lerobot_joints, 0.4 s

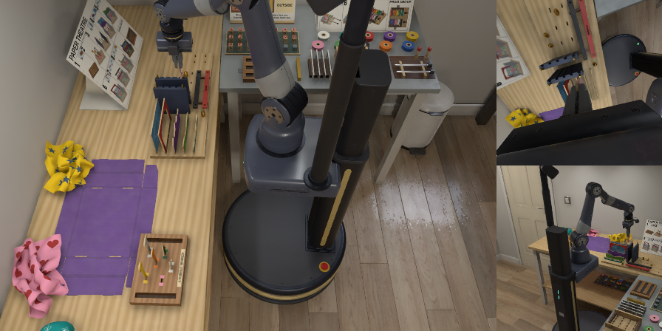R joints 31 27 91 0 62 -124, 424 -214 265, 0 0 -100, -100 -6 0, 3. Torso joints 579. Base. Camera 104 876 1293, 4 -56 -83, -100 -7 0
{"j1.pos": 30.5, "j2.pos": 27.0, "j3.pos": 90.9, "j4.pos": -0.1, "j5.pos": 62.0, "j6.pos": -123.8, "grip.pos": 3, "t1.pos": 579.4, "forward.pos": 0.0, "left.pos": 0.0, "turn_left.pos": 0.0}

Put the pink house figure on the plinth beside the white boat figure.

{"j1.pos": 14.3, "j2.pos": 19.8, "j3.pos": 100.7, "j4.pos": 0.4, "j5.pos": 59.7, "j6.pos": -107.8, "grip.pos": 0, "t1.pos": 579.4, "forward.pos": 0.0, "left.pos": -0.2, "turn_left.pos": 0.0}
